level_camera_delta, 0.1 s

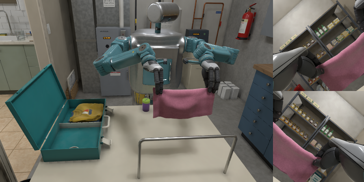R 95 320 643, 14 83 -54, 6 -55 -83, 0, tips 14 36 125, 18 52 125, 4 51 125. L 301 319 660, -4 83 -55, -7 55 83, 2, tips 15 -37 124, 21 -54 125, 4 -53 126. Base. Camera 1477, 1 45 89, 100 -1 0

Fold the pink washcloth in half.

R498514523500500500500t502521492i501486494m500495497 L497515524501500500499t502481493i499513495m501509495 B500500500
